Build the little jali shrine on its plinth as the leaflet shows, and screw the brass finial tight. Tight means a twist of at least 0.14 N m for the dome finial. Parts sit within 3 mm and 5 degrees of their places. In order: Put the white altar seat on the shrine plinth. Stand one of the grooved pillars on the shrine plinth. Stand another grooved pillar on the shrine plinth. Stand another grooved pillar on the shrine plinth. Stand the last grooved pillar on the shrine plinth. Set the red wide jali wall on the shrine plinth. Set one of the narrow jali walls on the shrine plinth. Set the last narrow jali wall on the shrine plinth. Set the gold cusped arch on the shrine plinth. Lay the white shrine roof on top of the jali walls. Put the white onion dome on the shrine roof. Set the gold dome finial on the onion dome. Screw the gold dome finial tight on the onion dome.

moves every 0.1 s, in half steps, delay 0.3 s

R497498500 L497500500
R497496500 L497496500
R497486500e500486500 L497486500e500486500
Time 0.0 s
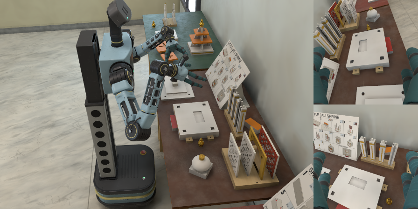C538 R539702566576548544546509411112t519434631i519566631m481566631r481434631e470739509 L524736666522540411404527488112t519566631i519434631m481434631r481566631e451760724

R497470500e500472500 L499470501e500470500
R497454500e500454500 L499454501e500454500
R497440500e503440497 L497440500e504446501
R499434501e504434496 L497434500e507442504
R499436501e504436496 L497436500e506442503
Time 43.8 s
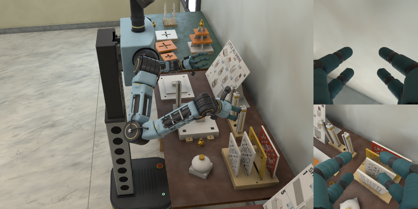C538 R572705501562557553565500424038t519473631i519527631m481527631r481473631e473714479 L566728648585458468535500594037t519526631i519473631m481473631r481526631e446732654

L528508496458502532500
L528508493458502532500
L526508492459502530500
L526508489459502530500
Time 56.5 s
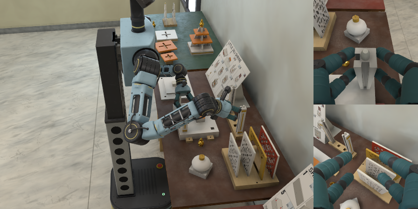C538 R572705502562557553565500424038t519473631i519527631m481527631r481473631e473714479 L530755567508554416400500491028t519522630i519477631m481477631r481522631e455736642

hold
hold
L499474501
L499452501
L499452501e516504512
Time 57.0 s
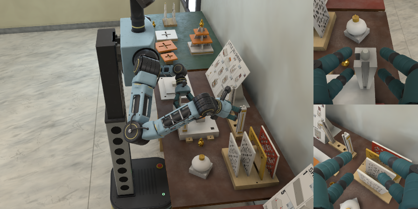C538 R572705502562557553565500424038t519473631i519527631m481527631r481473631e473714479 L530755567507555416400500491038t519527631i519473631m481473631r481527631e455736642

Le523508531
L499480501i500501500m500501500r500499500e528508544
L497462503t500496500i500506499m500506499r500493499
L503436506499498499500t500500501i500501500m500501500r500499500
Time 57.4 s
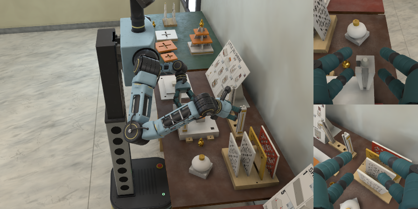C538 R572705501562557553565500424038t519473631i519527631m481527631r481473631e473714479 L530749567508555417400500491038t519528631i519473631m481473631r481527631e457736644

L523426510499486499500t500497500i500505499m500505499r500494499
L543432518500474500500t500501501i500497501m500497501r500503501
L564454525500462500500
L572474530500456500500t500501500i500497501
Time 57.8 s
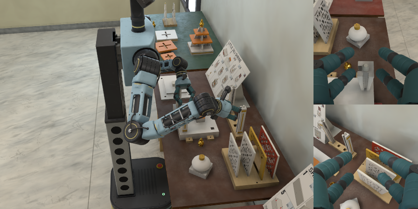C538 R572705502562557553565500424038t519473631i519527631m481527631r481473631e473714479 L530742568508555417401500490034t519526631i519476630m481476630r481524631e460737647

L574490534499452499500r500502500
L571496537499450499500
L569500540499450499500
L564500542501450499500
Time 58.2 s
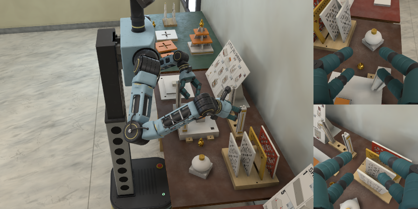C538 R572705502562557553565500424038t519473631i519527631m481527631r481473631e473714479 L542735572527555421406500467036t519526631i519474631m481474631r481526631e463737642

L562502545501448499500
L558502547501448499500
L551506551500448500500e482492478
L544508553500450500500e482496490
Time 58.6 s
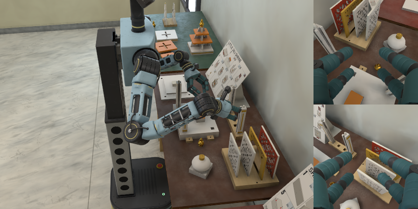C538 R572705502562557553565500424038t519473631i519527631m481527631r481473631e473714479 L552735578546554430416500446036t519526631i519474631m481473631r481527631e461737639

L542514554501450499500e487498496
L545520554501450499500e494498500
L552524550501450499500e503500494
L556528545501450499500e515502495
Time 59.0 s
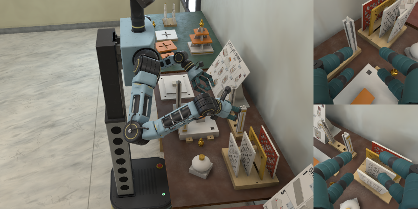C538 R572705502562557553565500424038t519473631i519527631m481527631r481473631e473714479 L562736587565555447437499422036t519526631i519474631m481473631r481527631e459735636

L560530544501450499500e528504496
L562530542501450499500e537506498
L563530541500450500500e545506498
L563528541500450500500e551506497
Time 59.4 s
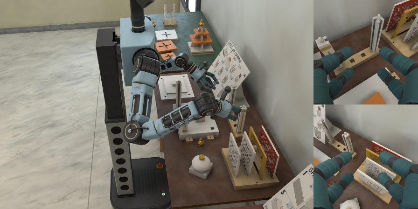C538 R572705502562557553565500424038t519473631i519527631m481527631r481473631e473714479 L572740595577555467461500408036t519526631i519474631m481473631r481527631e461736635

L563528541501450499500e558504498
L559526539501452499500e561504501
L550522534501460499500e557502503
L538516526501468499500e542500498
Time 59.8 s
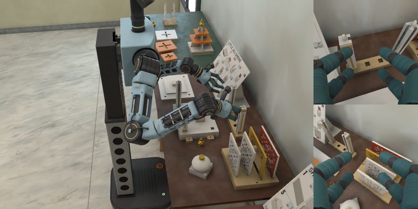C538 R572705502563557553565500424038t519473631i519527631m481527631r481473631e473714479 L583745602583555490488500401036t519526631i519474631m481473631r481527631e469737635

L522510517e527498494
hold
hold
hold
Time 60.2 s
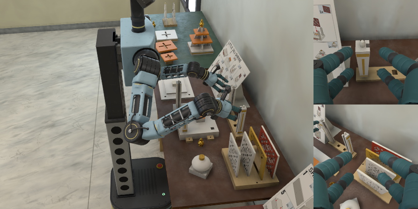C538 R572705502562557553565500424038t519473631i519527631m481527631r481473631e473714479 L590748607584554505506500400036t519526631i519474631m481473631r481527631e475737636

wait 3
L511512502497500500500e516500512
L523526505497498500500e532502524
L534536507e539500522
L539538508
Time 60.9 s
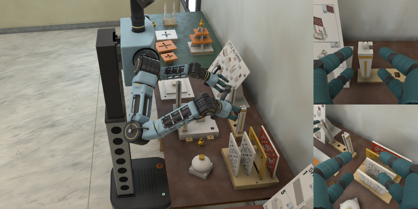C538 R572705502562557553565500424038t519473631i519527631m481527631r481473631e473714479 L590748607584554507508500400036t519526631i519474631m481473631r481527631e477737635

L537534507
L533530505
L521522503
L513512504
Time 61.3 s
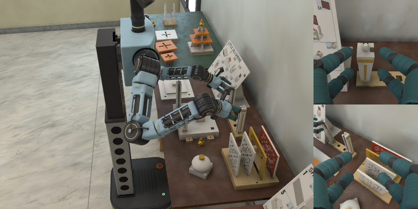C538 R572705502562557553565500424038t519473631i519527631m481527631r481473631e473714479 L596754608583554508509500400036t519526631i519474631m481473631r481527631e483737638

hold
hold
hold
Lt500495500i500505500m500506500r500495500
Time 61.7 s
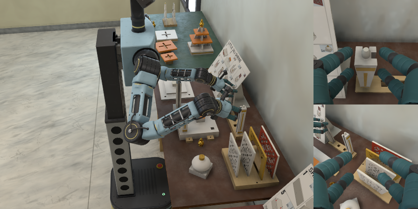C538 R572705501562557553565500424038t519473631i519527631m481527631r481473631e473714479 L600758608583554508509500400036t519526631i519474631m481473631r481527631e486736638

hold
Lt500495500i500505500r500495500
Lt500495500i500505500m500505500r500495500
Lt500496499i500506498m500506498r500494498
Lt500488496i500519493m500519493r500482494
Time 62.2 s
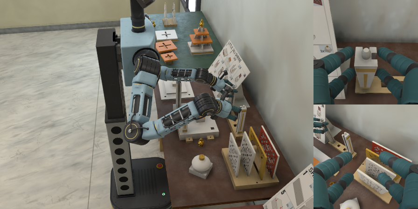C538 R572705502562557553565500424038t519473631i519527631m481527631r481473631e473714479 L600758608583555507509499400029t519522631i519477631m481478631r481523631e486736638

L499500501t500481492i500530486m500530486r500472487
Li500528486
Lt500483493i500526488m500526488r500475488
Lt500484494i500525489m500525489r500476490
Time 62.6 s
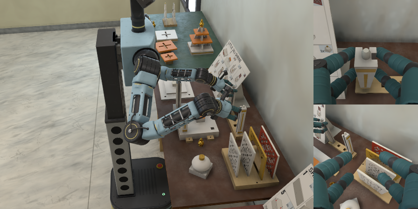C538 R572705502562557553565500424038t519473631i519527631m481527631r481473631e473714479 L600758608583555507509500400022t519519630i519481631m481481631r481519630e486736638

Lt500485494i500524489m500524489
Lr500477490
hold
L499488501i500523490
L499470501
L497452503500502500500
L493440505500506500500i500524489
L486446509500516500500e499504528
L475464515500528500500e490508556
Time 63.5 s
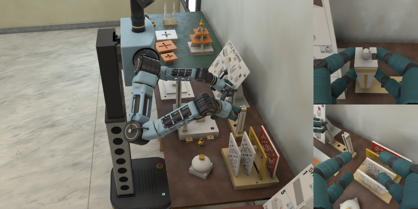C538 R572705502562557553565500424038t519473631i519527631m481527631r481473631e473714479 L600756608583555507509500400022t519519630i519481631m481481631r481519630e486736637

L467480521500538500500e481508580
L462490525499544499500e478506596
L462492525499548499500
L460494523499550499500
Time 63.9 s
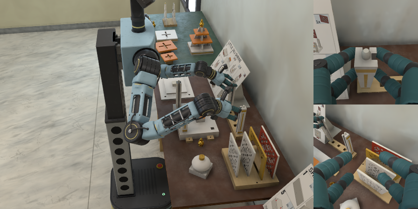C538 R572705501562557553565500424038t519473631i519527631m481527631r481473631e473714479 L598748609584555499499500400022t519519630i519481631m481481631r481519630e485737644

L460494523500550500500
L460494523500550500500
L462494525500550500500
L462492525500550500500
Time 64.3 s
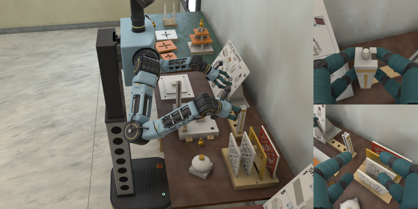C538 R572705502562557553565500424038t519473631i519527631m481527631r481473631e473714479 L592747612581554477473499404022t519519630i519481631m481481631r481519630e482737661

L462492525499550499500
L460494526499548499500
L462494527500548500500
L463494526499548501500e516430590
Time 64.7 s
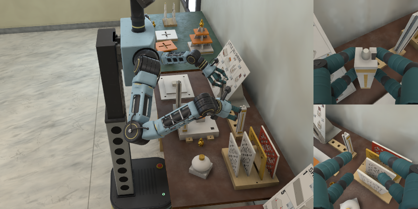C538 R572705502562557553565500424038t519473631i519527631m481527631r481473631e473714479 L586746615572555456448500415022t519519630i519481631m481481631r481519630e481730679

L463494526499550501500
L463494526499550501500
L465494527500548500500
L464494524500548500500
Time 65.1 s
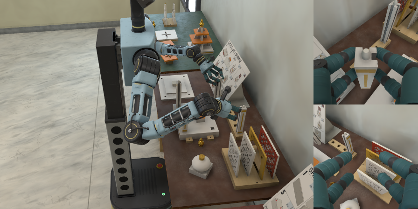C538 R572705502562557553565500424038t519473631i519527631m481527631r481473631e473714479 L579745618557555439427500432022t519519630i519481631m481481631r481519630e483720694

L464492524499548499500
L464492522497550500500
L464492522497550500500
L466492520499548499500
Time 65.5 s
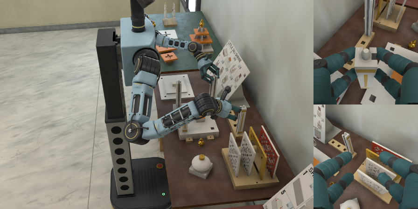C538 R572705502562557553565500424038t519473631i519527631m481527631r481473631e473714479 L573745622539555426411500454022t519519630i519481631m481481631r481519630e484714700

L470504519500542500500
L477520514500532500500
L483530509500520500500
L492522506500510500500
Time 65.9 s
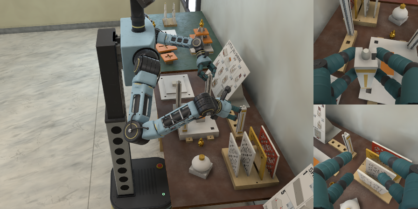C538 R572705502562557553565500424038t519473631i519527631m481527631r481473631e473714479 L567744625518554418402500479022t519519630i519481631m481481631r481519630e487713700

hold
hold
hold
hold
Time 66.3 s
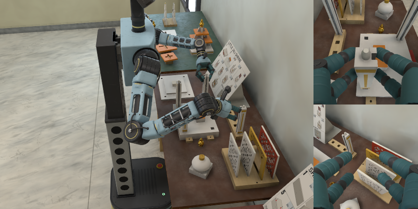C538 R572705502562557553565500424038t519473631i519527631m481527631r481473631e473714479 L564747626508554416400500490022t519519630i519481631m481481631r481519630e488714699

hold
hold
L499500499
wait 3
L499506501
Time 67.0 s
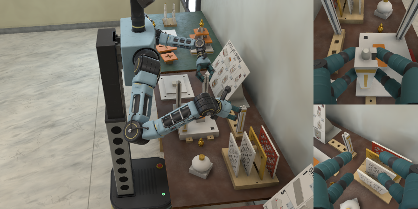C538 R572705502562557553565500424038t519473631i519527631m481527631r481473631e473714479 L564748626508554416400500491022t519519630i519481631m481481631r481519630e488714698

L499514501501502499500
L499518501
L499520501
L499520501
L499522501
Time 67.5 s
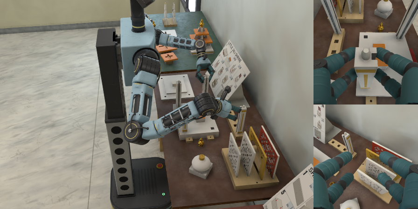C538 R572705502562557553565500424038t519473631i519527631m481527631r481473631e473714479 L565750626507554416400500491022t519519630i519481631m481481631r481519630e488715698

L499524501
L497524500
L497518500
hold
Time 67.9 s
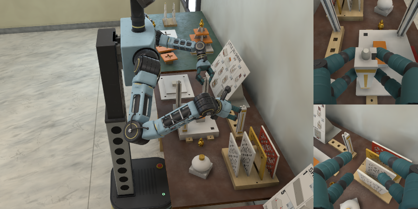C538 R572705502562557553565500424038t519473631i519527631m481527631r481473631e473714479 L565753626507555417400500492022t519519630i519481631m481481631r481519630e488716697

hold
hold
hold
L499502501t500492498i500513496m500513496r500488496
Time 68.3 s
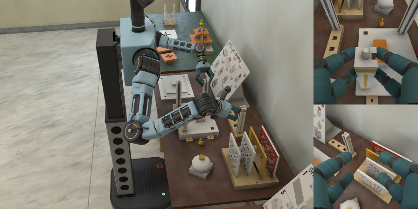C538 R572705502563557553565500424038t519473631i519527631m481527631r481473631e473714479 L565755626507555416400501492022t519519630i519481631m481481631r481519630e488716696

L499500501t499500500i500499500m500499500r500499500
Lt500502500i500498500m500498500r500502500
Lt500504500i500496500m500496500r500504500
Lt500506500i500494500m500494500r500506500
Lt500506500i500494500m500494500r500506500
Lt500504500i500496500r500504500
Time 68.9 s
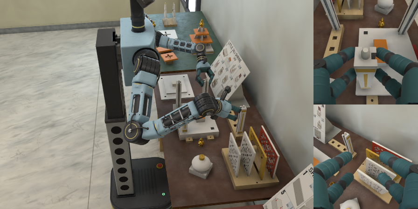C538 R572705502562557553565500424038t519473631i519527631m481527631r481473631e473714479 L565755626507555417400500492027t519522630i519478631m481478631r481522631e489716696

Lm500498500
hold
hold
R499494501 L497496500
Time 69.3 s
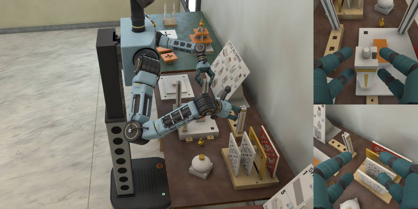C538 R572705502562557553565500424038t519473631i519527631m481527631r481473631e473714479 L565755626507555417400500492038t519527631i519473631m481473631r481527631e488716696

R497484500e499482499 L497484500e501482501
R497466500e499464499 L497466500e501466501
R497450500e500448497 L499448501e501450501
R497434500e504442496 L499436501e500442503
R497432500e504440496 L499434501e501442501
R499436501e503442497 L497436500e501442501
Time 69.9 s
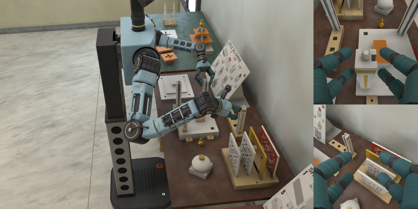C538 R572702502562557553565500424038t519473631i519527631m481527631r481473631e473709479 L565752626507555417400500492038t519527631i519473631m481473631r481527631e488712697

R499444501e500444500 L497442500e500444500
R499444501e500444500 L497444500e500444500
R497442500e500444500 L497444500e501444499
R497446500e499444501 L499446501e501446499
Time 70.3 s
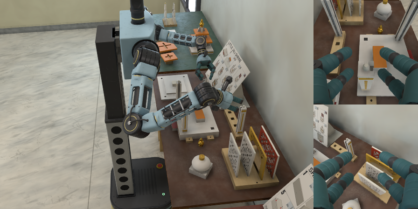C538 R572692502562557553565500424038t519473631i519527631m481527631r481473631e473700478 L565741626507555417400500492038t519527631i519473631m481473631r481527631e489702697

R497456500e496448504 L499456501e501448496
R496472502
L497488500
hold
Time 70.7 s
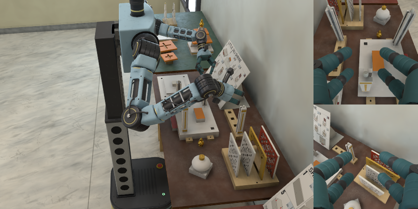C538 R572683502562557553565500424038t519473631i519527631m481527631r481473631e473691479 L565733626507555417400500492038t519527631i519473631m481473631r481527631e489693697

R499498501
hold
hold
hold
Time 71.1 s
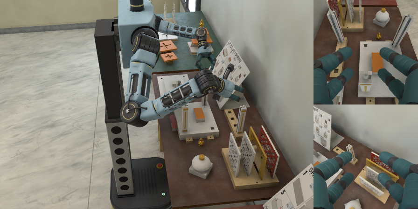C538 R572681502562557553565500424038t519473631i519527631m481527631r481473631e473689479 L565730626507555417400500492038t519527631i519473631m481473631r481527631e489691697

Re496492496
Re488480486
R497498500e481468480
R500506508500504500500r500501500e478470483 L501494511500498500500
R507524525499508499500e478484494 L503484532500496500500
